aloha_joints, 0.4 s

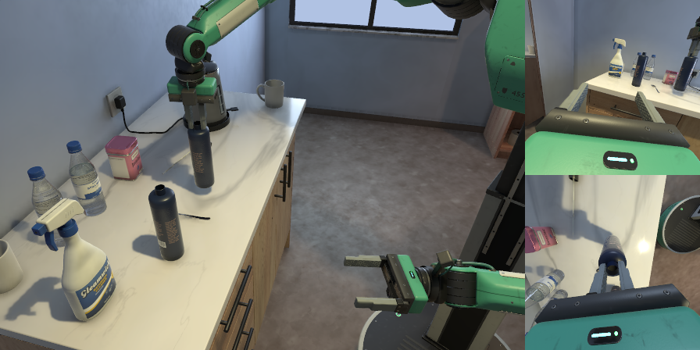R joints 24 92 -44 89 89 -73 -39, 422 -698 377, -6 -5 -100, -61 79 0, 22. L joints 19 11 -79 81 -105 -34 -52, 470 -171 241, 70 -71 10, -71 -71 -2, 90. Torso joints 918. Camera 951 36 850, -59 -56 -58, -69 73 0
[0.338, 0.200, -1.371, 1.411, -1.825, -0.591, -0.907, 0.82, 0.421, 1.599, -0.769, 1.553, 1.548, -1.276, -0.674, 0.20, 0.918]

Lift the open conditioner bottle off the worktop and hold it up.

[0.248, 0.152, -1.261, 1.408, -1.692, -0.562, -1.114, 0.82, 0.462, 1.506, -0.718, 1.744, 1.419, -1.429, -0.453, 0.15, 0.918]
